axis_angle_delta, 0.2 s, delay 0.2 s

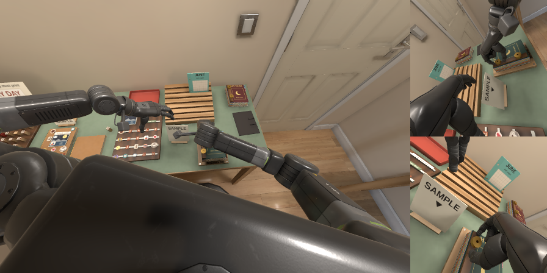R 354 128 79, 0 1 -100, 95 32 0, 20, tips 15 23 124, 15 72 125, 6 43 74, -10 40 66, -22 39 59. L 307 315 163, 0 0 -100, -73 68 0, 96, tips 15 23 117, 21 -117 118, 4 -118 119, -13 -118 115, -28 -115 94. Base. Head 17 62. Camera 51 22 670, 45 14 -88, 29 -96 0

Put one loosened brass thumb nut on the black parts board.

right position: 0.1 -0.1 -0.1; rotation: -0.15 -0.02 -0.99 4.3; gripper: 1.1; thumb: 0.0 0.5 0.0; index: 0.0 -0.8 0.0; middle: 0.0 0.0 0.0; ring: 0.0 0.0 0.0; little: 0.1 0.0 0.1
left position: 0.0 -0.1 0.0; thumb: 0.0 0.0 0.0; index: 0.0 0.0 -0.1; middle: 0.0 -0.1 0.0; ring: 0.0 0.0 0.0; little: 0.0 0.0 0.0
base: 0.0 0.0 0.0
